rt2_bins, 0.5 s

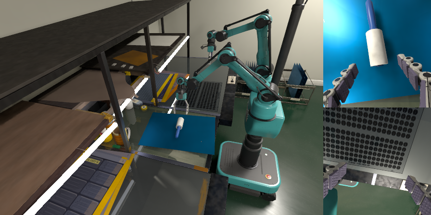R 478 -381 312, 0 0 -100, 0 -100 0, 116. L 614 194 101, -7 46 -88, 99 14 0, 85. Camera 267 1329 1013, 34 -74 -58, -93 -35 -9

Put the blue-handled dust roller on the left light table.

0 128 128 128 128 128 128 0 126 143 109 128 128 126 75
